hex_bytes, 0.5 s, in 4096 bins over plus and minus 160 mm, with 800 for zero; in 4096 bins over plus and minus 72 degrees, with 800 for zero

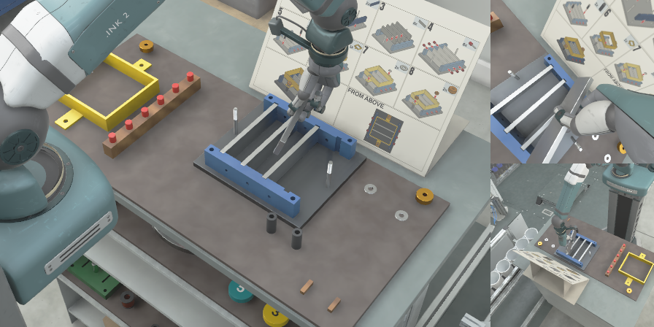R 104 942 951, -34 79 -51, 43 61 66, 0, tips 47 55 114, 20 40 114, 6 40 64. Base. Camera 1079, 0 74 67, 100 0 0

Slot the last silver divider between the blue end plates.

58A874A538018EB92AFFF800800800800800800800800800800800800
